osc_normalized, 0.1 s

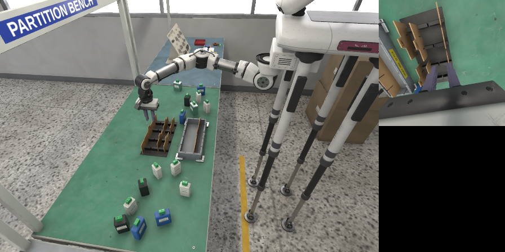R 809 256 139, -1 0 -100, 99 14 -1, 24. Base. Camera 320 1067 852, 24 -73 -64, -96 -29 -2

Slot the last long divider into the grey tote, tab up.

[0.021, 0.002, -0.037, 0.000, 0.000, 0.000, 0.56, 0.000, 0.000, 0.000]
